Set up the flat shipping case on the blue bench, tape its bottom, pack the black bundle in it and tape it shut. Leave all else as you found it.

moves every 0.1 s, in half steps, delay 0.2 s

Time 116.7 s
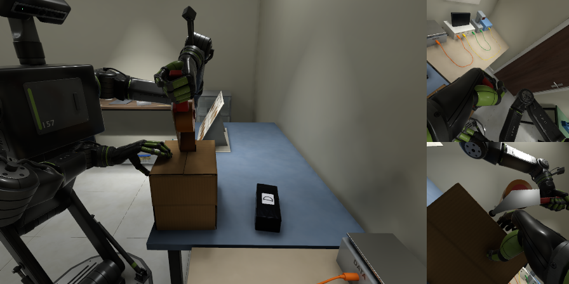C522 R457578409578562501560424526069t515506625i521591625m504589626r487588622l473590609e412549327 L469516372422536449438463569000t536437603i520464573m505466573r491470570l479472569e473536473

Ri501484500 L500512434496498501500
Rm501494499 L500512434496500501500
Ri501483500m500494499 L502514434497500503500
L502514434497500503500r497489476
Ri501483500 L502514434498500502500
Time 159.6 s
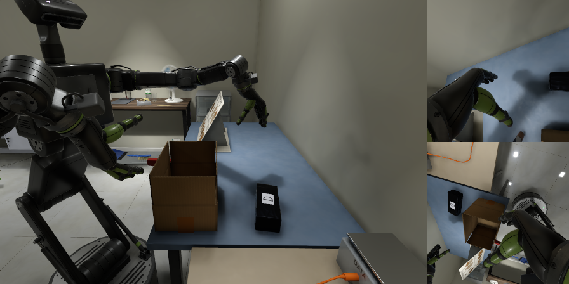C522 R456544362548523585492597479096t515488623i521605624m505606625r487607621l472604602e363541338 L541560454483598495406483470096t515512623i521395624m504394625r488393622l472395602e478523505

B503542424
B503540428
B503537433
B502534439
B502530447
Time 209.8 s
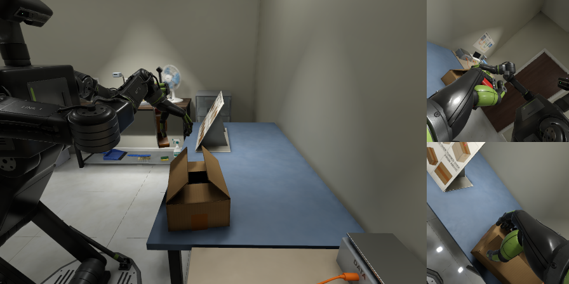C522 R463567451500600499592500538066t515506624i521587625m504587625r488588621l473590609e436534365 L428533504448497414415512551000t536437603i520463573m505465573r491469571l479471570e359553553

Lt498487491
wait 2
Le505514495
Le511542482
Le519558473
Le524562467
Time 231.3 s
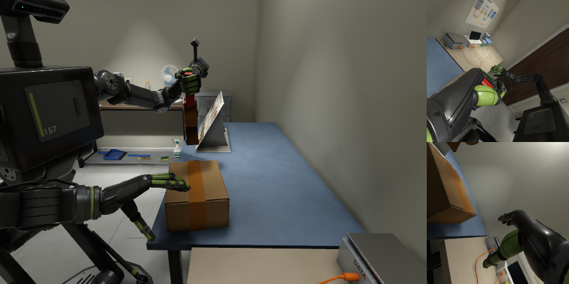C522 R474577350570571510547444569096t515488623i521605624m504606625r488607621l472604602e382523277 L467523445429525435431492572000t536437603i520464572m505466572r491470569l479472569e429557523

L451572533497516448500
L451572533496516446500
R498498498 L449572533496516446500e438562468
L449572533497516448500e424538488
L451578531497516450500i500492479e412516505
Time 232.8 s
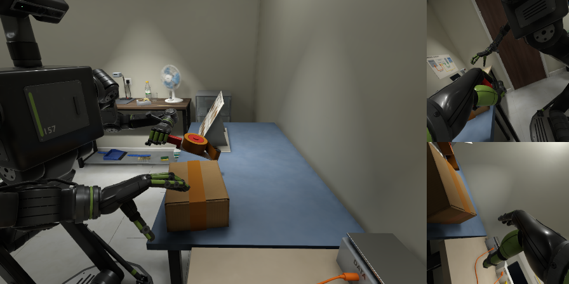C522 R474577350570571510547444569096t515488623i521605624m504606625r488607621l472604602e382523277 L433597471482580442496558581000t536437603i520464572m505466572r491470569l479472568e370575514

L481578514499506474500e490498497
L491568509500504484500e502500502
L498558502e510510495
L502544500503500494500e509512491
L502528500e507510493
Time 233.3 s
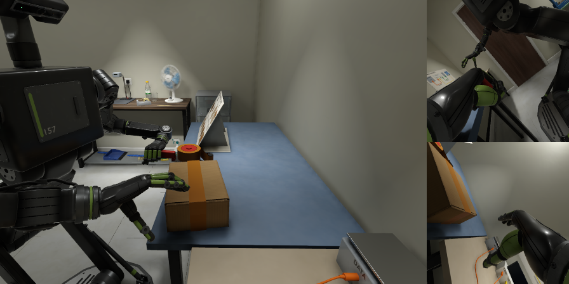C522 R474576350570571510547444569096t515488623i521605624m504606625r488607621l472604602e382523277 L427620475494581441513559580000t536437603i520464572m505466572r491470569l479472568e368576512

L500512500e502504496
Le500502500
hold
L500498500
L500500500498500498500t499498498i500498495m500498495r499494491l499493488
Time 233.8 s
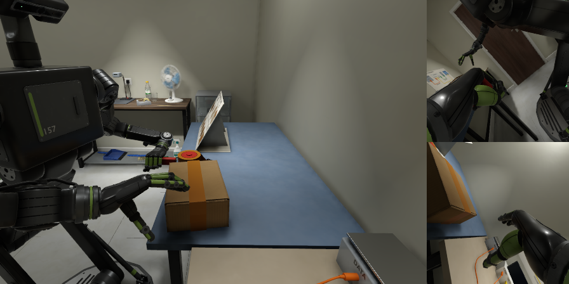C522 R474576350570571510547444569096t515488623i521605624m504606625r488607621l472604602e382523277 L427626475496581442514558580000t536437603i520464572m505466572r491470569l479472568e369577511

Lt499503504i500501505m500498499r499495492
Lt497520516i501495532m500495516r499498500l500496492
L500496498t490547523i502465551m499469544r498484533l500495513
Lt482560514i501434544m499439547r497449550l496471535
Lt484547504i500442518m499444530r498435543l493437533
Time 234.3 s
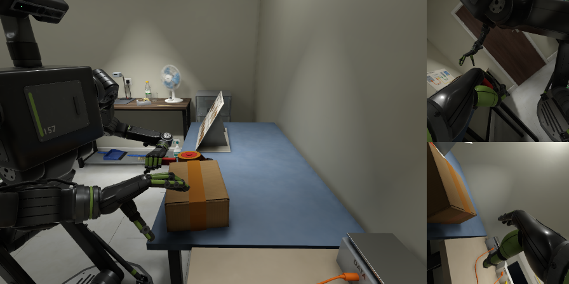C522 R474577350570571510547444569096t515488623i521605624m504606625r488607621l472604602e382523277 L427626475496580441514559579000t534460621i520458608m505459596r490467581l477469574e369578511

Lt489529497i501468499m500461507r499449515l494437516
Lm500482500l497458496
Lt497506498i500494498r500486497l502485495
Lt499503499
L500494504r500494499l501497498
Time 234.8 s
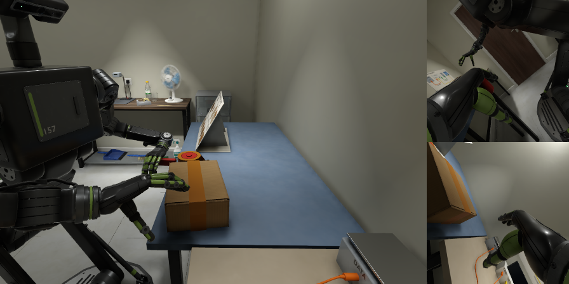C522 R474577350570571510547444569096t515488623i521605624m504606625r488607621l472604602e382523277 L427626475496581441515559580096t516511624i521396625m504394626r488399622l471398604e369578511

L500468518
L501444532
L502434540l500498499
L502434540
L502432540500500502500
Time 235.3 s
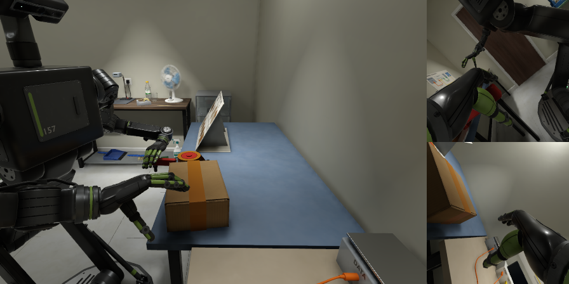C522 R474576350570571510547444569096t515488623i521605624m504606625r488607621l472604602e382523277 L428616481497581441514559580096t515512623i521398625m504394626r488393621l472397603e368573514

L501440534
L500464520
hold
hold
hold
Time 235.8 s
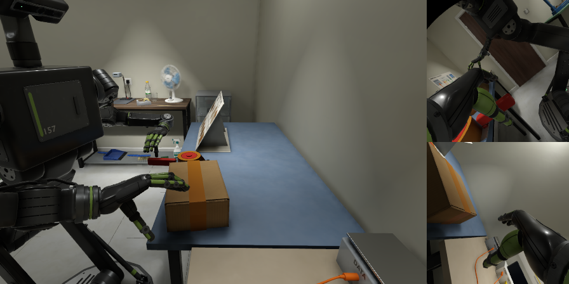C522 R474577350570571510547444569096t515488623i521605624m504606625r488607621l472604602e382523277 L428604488496581441514559579096t515512623i521398625m504394626r488393621l472396602e367568518

hold
hold
L504500500
hold
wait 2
L500498498i500495499
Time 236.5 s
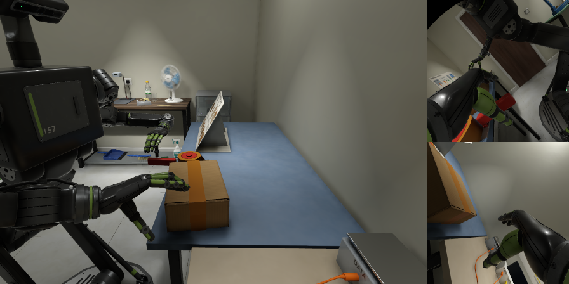C522 R474576350570571510547444569096t515488623i521605624m504606625r488607621l472604602e382523277 L429605488496580441514559579096t515512623i521398625m504394626r488393621l472396602e368569518

Lt500506498i500489495m500496498r500499499e501494506
Lt500514493i500484492m500490494r500492496l499496497
Lt502519488i500481488m500481487r500488493l499492494
Lt503517487i500486489m500481486r500481487l498484486
Lt501510491m500488490r500487490l498482483
Lt498505495i500494494m500494495
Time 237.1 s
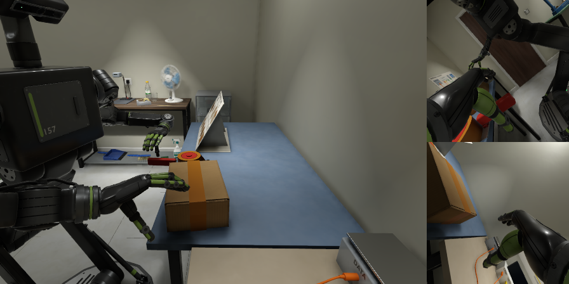C522 R474576350570571510547444569096t515488623i521605624m504606625r488607621l472604602e382523277 L429605488496580441514559579096t516529614i521378615m504379616r488383616l472392600e368568519

Lt496502498m500498498r500495495
Lt496501499l499495494
L518490498508502499500t500496504i500505505m500505505r500504504l501502502
L554476498526504497500i500506505m500505505r500504504l501503503
L582464500538506496500t501496504i500506505m500506505r500505504
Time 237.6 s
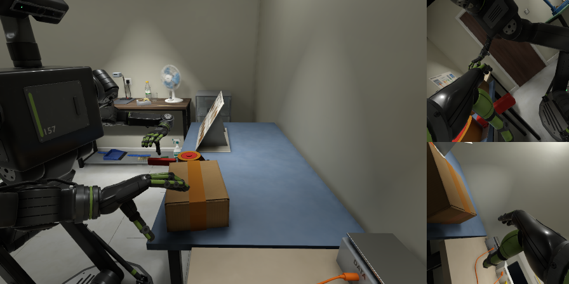C522 R474576350570571510547444569096t515488623i521605624m504606625r488607621l472604602e382523277 L429604488496581441514559580096t514536607i521370607m504370609r488370605l470377586e369568520

L592460499542506496500t500497502i500503502m500502501
L592460499542506496500t500492504i500506503m500503501
L590460499542506494500t500498500i500501500m500501500e597444540
L590460497542506494500t500496502i500503502m500503501e600432536
L590460497542504494500t500504498i500497499m500499500e605420527
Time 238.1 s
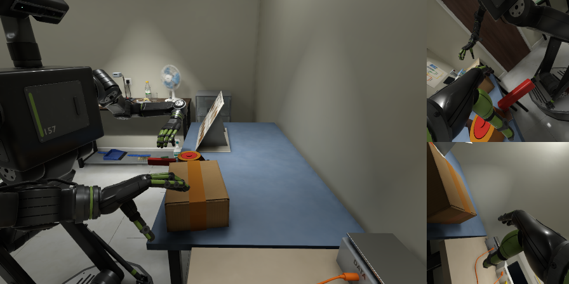C522 R474577350570571510547444569096t515488623i521605624m504606625r488607621l472604602e382523277 L452596489496596473521527594096t515528614i521380614m504377614r488376610l471381590e392558531

L572468499534504495500t500501500i500499500m500500501
L534482499517502494500t500502499i500498499m500499500
L506494499i500499499
hold
L496498500498500500500
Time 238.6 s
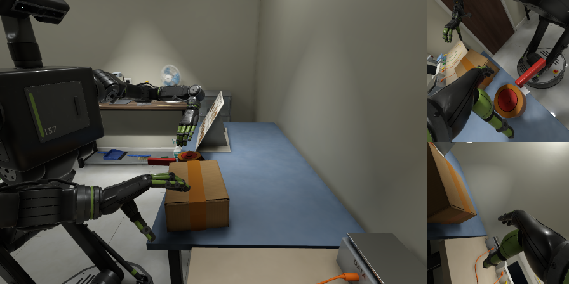C522 R475577350570571510547444569096t515488623i521605624m504606625r488607621l472604602e382523277 L470588490500600501525499597096t515529613i521378614m504377615r488376610l471381590e409544535

hold
hold
hold
hold
L496498498
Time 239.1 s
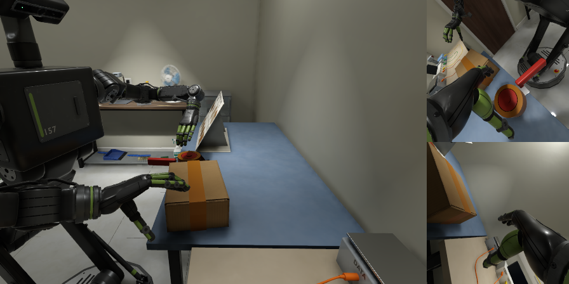C522 R474577350570571510547444569096t515488623i521605624m504606625r488607621l472604602e382523277 L470588490500600500525500597096t515529613i521377613m504377615r488376610l471381590e409544535

hold
hold
hold
L500534496
L501568494
L501574494
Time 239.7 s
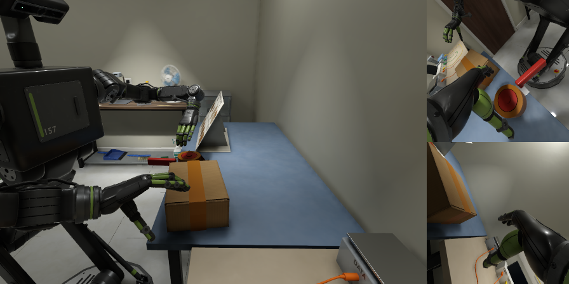C522 R474577350570571510547444569096t515488623i521605624m504606625r488607621l472604602e382523277 L469589490500600500525500597096t515529613i521377613m504377615r488376610l471381590e409544535

L502564496
L500558498e508498499
L498550498e508496499
L498530498
hold
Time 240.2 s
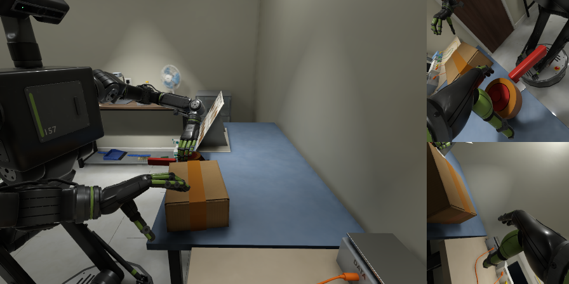C522 R474577350570571510547444569096t515488623i521605624m504606625r488607621l472604602e382523277 L470609489499600501525499597096t515529613i521377613m504377615r488376610l471381590e412544534

hold
hold
Lt500497502i500505504m500505504r500504504l501502502
Lt500496503
Li500505504m500505504r500505504l500502502
Lt500497502i500506504m500506504r500506504l500503503
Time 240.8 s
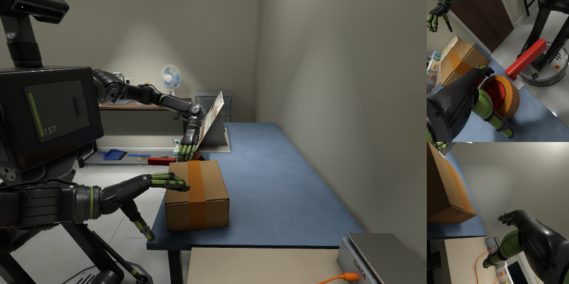C522 R474577350570571510547444569096t515488623i521605624m504606625r488607621l472604602e382523277 L470611489500600501525499597096t515528614i521380615m504379617r488378612l471382591e412544534

Li500506504m500506504r500506504
Lt500498501i500506504m500506503r500506504l500503503
Lt500497502i500506504m500506503r500506503l500504503
Lt500496502i500507504m500506503r500506503l500504504
L498498500t500496502i500503501m500505502r500506503l500504503
